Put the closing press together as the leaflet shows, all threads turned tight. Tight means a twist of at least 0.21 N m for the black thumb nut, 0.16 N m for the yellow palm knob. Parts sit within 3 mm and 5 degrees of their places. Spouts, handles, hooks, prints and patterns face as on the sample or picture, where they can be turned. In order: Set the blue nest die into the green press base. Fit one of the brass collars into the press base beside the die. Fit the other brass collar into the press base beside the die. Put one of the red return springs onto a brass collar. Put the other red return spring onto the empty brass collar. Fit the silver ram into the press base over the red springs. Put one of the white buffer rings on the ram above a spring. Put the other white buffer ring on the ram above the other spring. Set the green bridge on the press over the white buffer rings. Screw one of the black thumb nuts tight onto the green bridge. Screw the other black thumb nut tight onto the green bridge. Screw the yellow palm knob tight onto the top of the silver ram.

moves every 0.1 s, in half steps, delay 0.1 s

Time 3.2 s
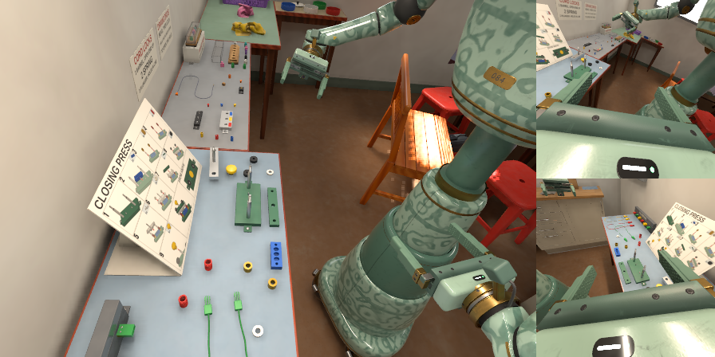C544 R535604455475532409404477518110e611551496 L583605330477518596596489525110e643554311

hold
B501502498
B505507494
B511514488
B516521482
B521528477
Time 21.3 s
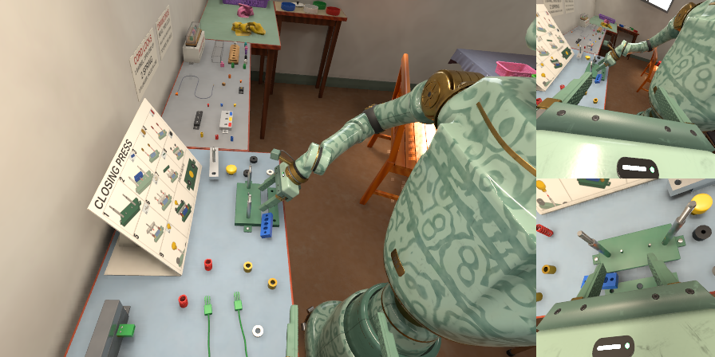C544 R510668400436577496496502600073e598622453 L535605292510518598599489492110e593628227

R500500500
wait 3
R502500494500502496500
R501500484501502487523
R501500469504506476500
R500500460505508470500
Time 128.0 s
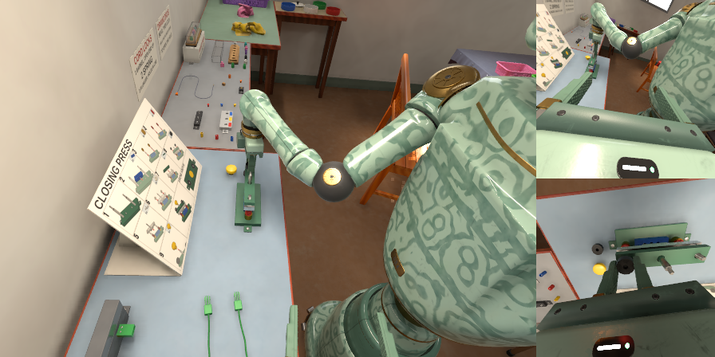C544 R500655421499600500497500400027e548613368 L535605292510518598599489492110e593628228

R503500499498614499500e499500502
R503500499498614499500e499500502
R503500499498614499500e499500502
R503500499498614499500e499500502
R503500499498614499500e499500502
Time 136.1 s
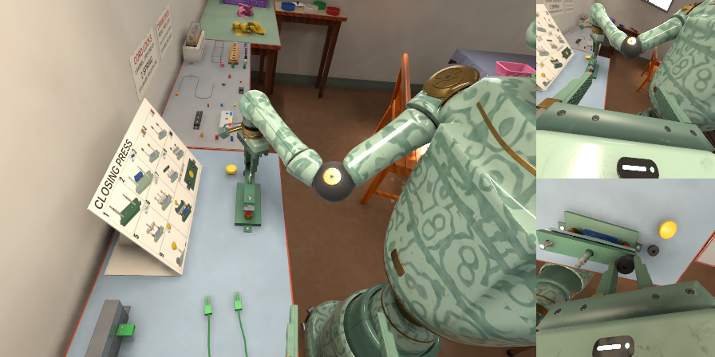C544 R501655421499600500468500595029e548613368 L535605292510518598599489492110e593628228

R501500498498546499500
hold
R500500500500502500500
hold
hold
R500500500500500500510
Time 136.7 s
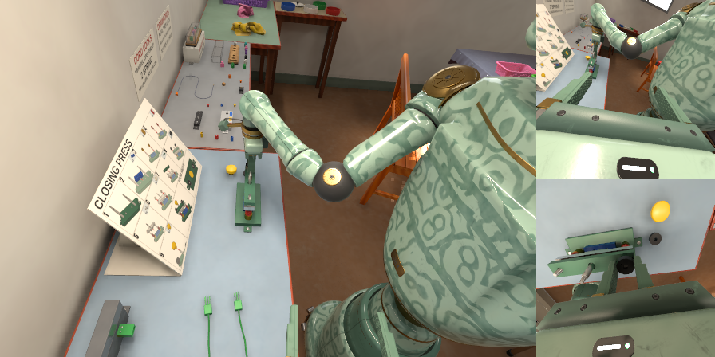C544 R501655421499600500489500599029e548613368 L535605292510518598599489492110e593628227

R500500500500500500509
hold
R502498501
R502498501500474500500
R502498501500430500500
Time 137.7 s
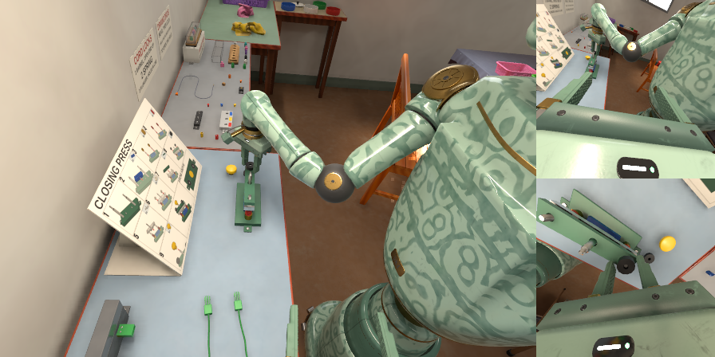C544 R501655421499600500413499550038e552620374 L535605292510518598599489492110e593628228

R502500501500386500500
R500498500500384500500e512524529
R500498500500384500500
R500500500500386500500
R500500500497386501500
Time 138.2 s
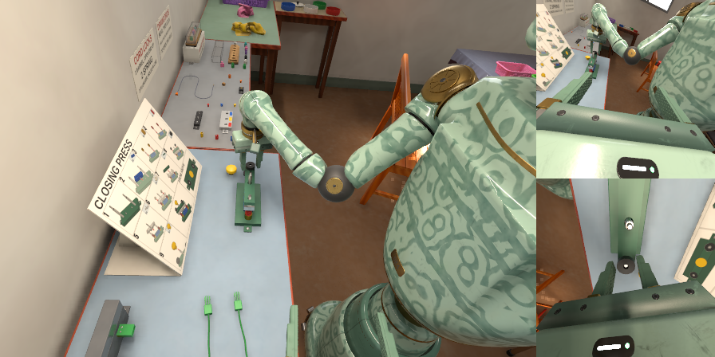C544 R501655421499600500414499450038e556626381 L535605292510518598599489492110e593628227

R502500501498386499500
R500498500500386500500
R500500500500386500500e505504508
R502500501500386500500e500500500
R500498500500386500500e498498496
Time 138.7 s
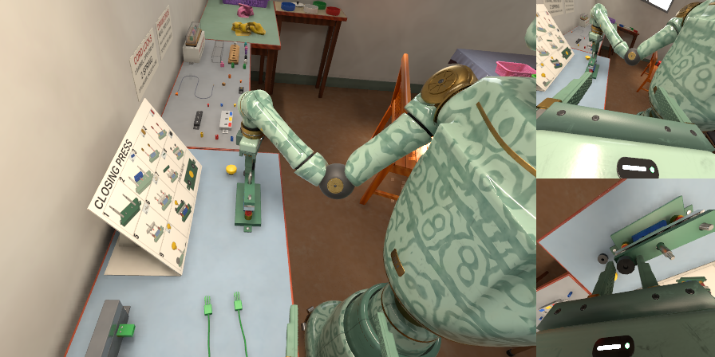C544 R501655421499600499499499400038e557628384 L535605292510518598599489492110e593628227

R500500500500386500500e500500500
R500500500500386500500e500498500
R502500501500386500500e500500500
R503498499500386500500e500502500
R500498500500384500500e500502500
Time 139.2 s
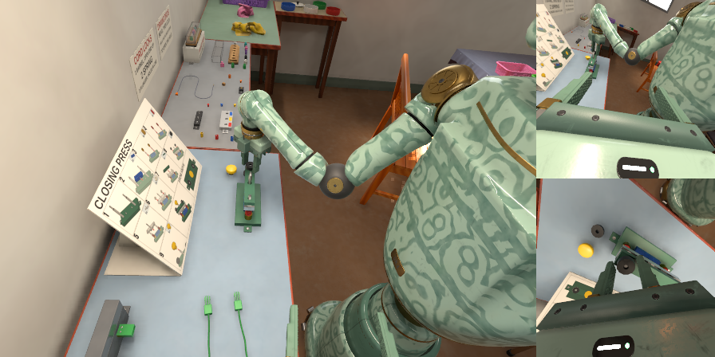C544 R501656421500600499585500448038e557628384 L535605292510518598599489492110e593628228

R500498500500384500500e500500500
R502500501499386502500e500500500
R502500501499386502500e502500501
R500500500500384500500e502500501
R500498500500384500500e502500501
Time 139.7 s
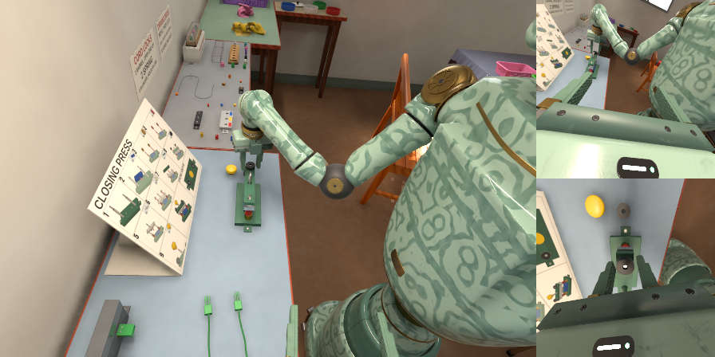C544 R501655421499600499588501547038e557628384 L535605292510518598599489492110e593628227

R502500501500386500500e500502500
R502500501500410500500
R500498500500454500500
R500498500
hold
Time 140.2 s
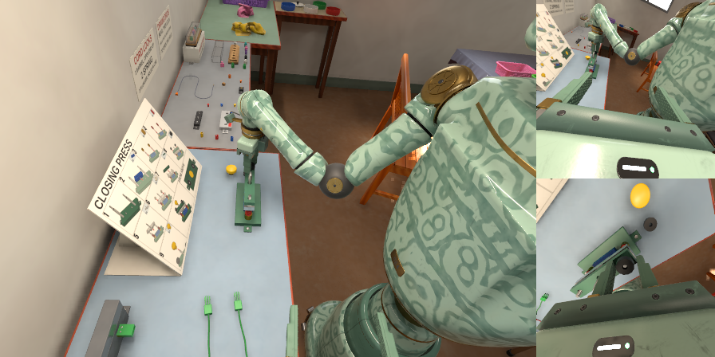C544 R501655421500600499535501594038e557628385 L535605292510518598599489492110e593628227

R501500498500500500487
hold
hold
hold
R502500501500526500497
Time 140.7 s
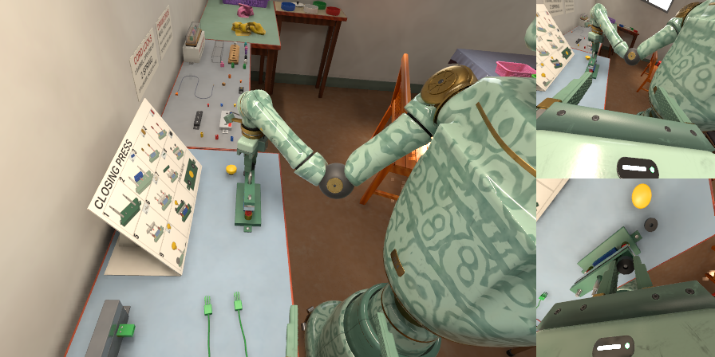C544 R501655421500600499535501594027e557628385 L535605292510518598599489492110e593628227

R502500501500570500500
R502500501500602500497
R502500501500614500497
R502500501500616500500
R503500499500616500500
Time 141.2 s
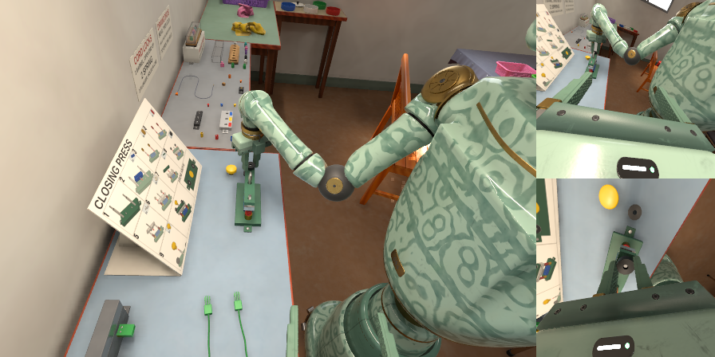C544 R501655421499600500593501537027e555625379 L535605292510518598599489492110e593628227

R503500499498616499500
R503500499498616499500
R503500499498616499500
R503500499498616499500
R503500499498616499497
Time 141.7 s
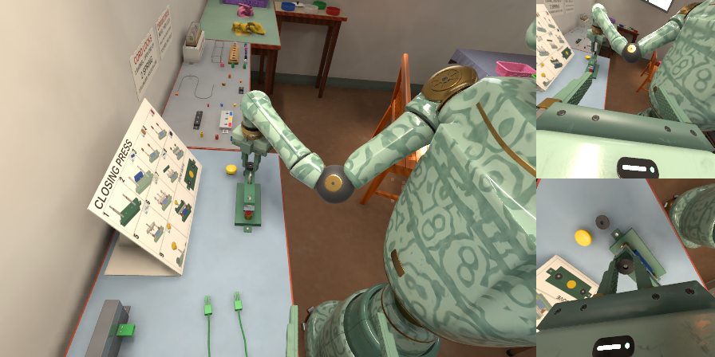C544 R501655421499600500579501439027e551618372 L535605292510518598599489492110e593628227

R503500499498616499497
R503500499498616499497
R503500499498616499497e492482490
R503500499498614499500e498494499
R502500501498614499500e499500502
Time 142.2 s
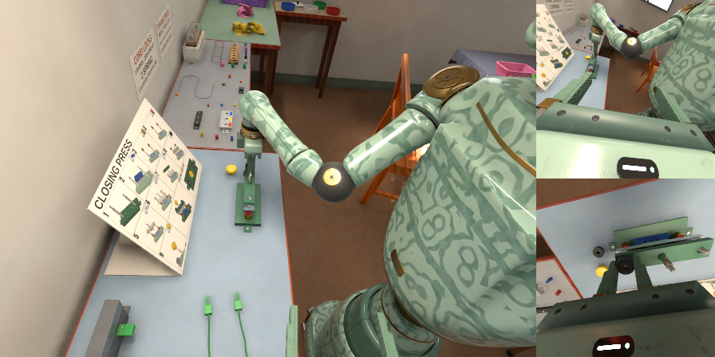C544 R501655421499600500488500401027e549613368 L535605292510518598599489492110e593628228

R502500501498616499500e499500502
R502500501498616499500e499500502
R502500501498614499500e500498500
R502500501500614500500e500500500
R502500501500616500500e500500500
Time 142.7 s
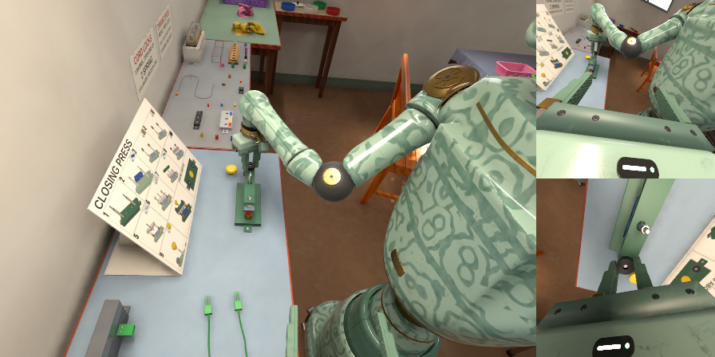C544 R501656421499600499409499460027e548613368 L535605292510518598599489492110e593628227

R502500501500616500500e500500500
R502500501500616500500e500500500
R502500501500614500500e500502500
R502500501500614500500e502502501
R502500501500616500500e502502501
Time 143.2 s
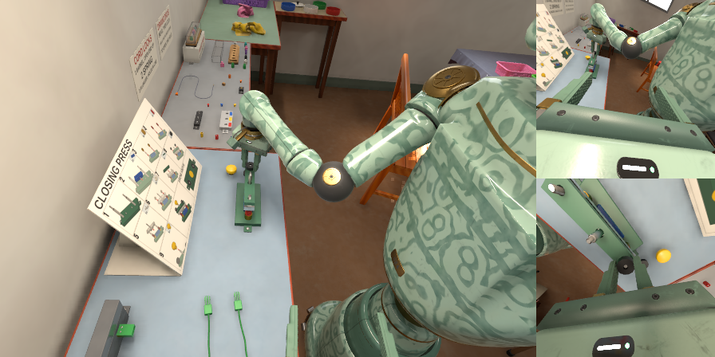C544 R500656421499600499419500558027e548613368 L535605292510518598599489492110e593628227

R503500499498616499500e502500501
R503500499498614499500e500500500
R503500499501590498500e500500500
R503500499501546498500
hold
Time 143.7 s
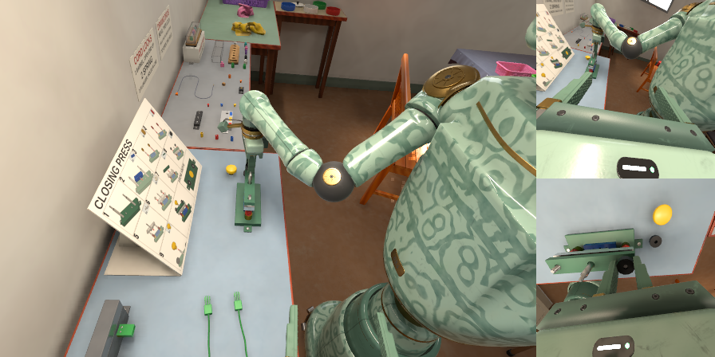C544 R500656421499600500487500599027e548613368 L535605292510518598599489492110e593628228

R503500499500502500500
hold
R503500499498498499511
hold
R503500499500498500500
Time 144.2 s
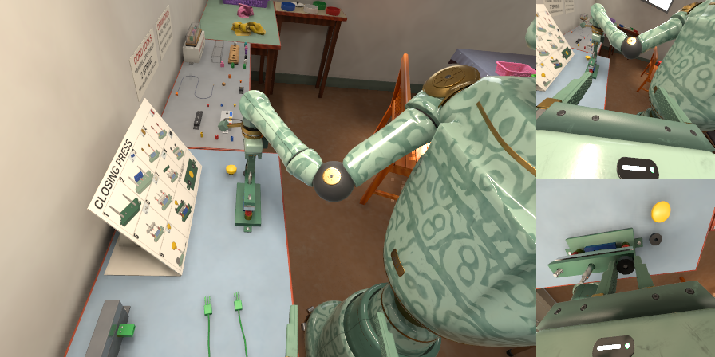C544 R501656421499600499488501599038e548612368 L535605292510518598599489492110e593628228

hold
R500498500500476500500
R500498500500432500500
R500500500500398500500e513528520
R501500503500386500500
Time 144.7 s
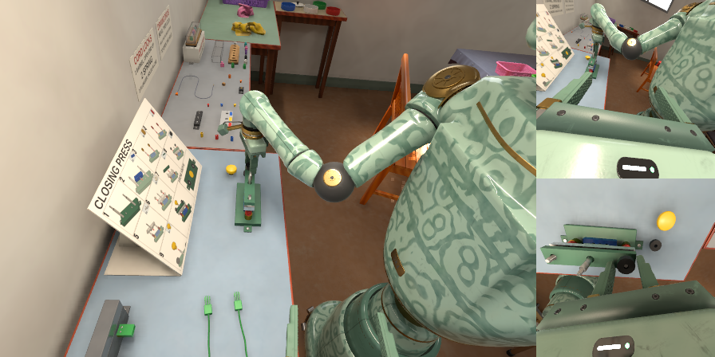C544 R501656421499600499449500586038e550615370 L535605292510518598599489492110e593628228

R502500501500384500500
R500498500499386502500e515528524
R500500500499386502500
R501500503500386500500
R502500501500386500500
